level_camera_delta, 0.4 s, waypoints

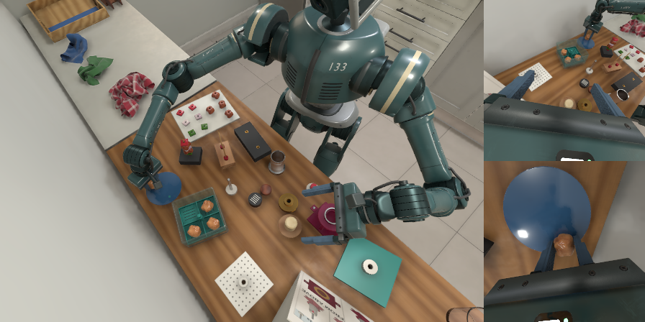R -397 841 377, -16 99 0, -55 -9 -83, 36. L 118 598 172, -83 56 6, 14 10 99, 110. Base. Camera 866, -6 88 48, 100 7 0

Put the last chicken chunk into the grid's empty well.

R500491500500499499495 B500500500
